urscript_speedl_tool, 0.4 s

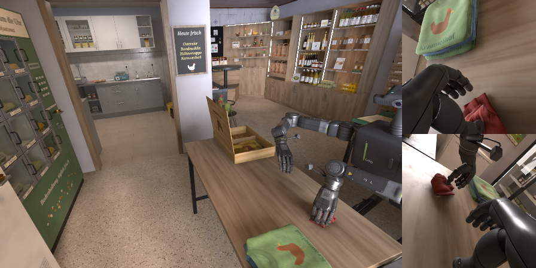R 442 641 872, -3 95 -31, -9 -31 -95, 62, tips 15 8 124, 21 85 125, 4 85 125, -12 86 121, -28 88 109. L 477 697 608, 9 99 10, 69 -13 71, 52, tips 15 -13 124, 21 -80 126, 4 -81 125, -12 -81 121, -27 -83 109. Base. Camera 1543, -2 42 91, 100 6 0

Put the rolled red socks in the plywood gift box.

speedl(in_tool([0.000, 0.000, 0.000, 0.00, 0.00, 0.00]), a=5) # right
rq_move(90) # right
set_thumb([0.000, 0.000, 0.000]) # right
set_index([0.000, 0.000, 0.000]) # right
set_middle([0.000, 0.000, 0.000]) # right
set_ring([0.000, 0.000, 0.000]) # right
set_little([0.000, 0.000, 0.000]) # right
speedl(in_tool([-0.005, 0.021, -0.047, 0.12, -0.01, 0.09]), a=5) # left
rq_move(96) # left
set_thumb([0.000, 0.000, 0.000]) # left
set_index([0.000, 0.000, 0.000]) # left
set_middle([0.000, 0.000, 0.000]) # left
set_ring([0.000, 0.000, 0.000]) # left
set_little([0.000, 0.000, 0.000]) # left
set_base([0.000, 0.000, 0.000])
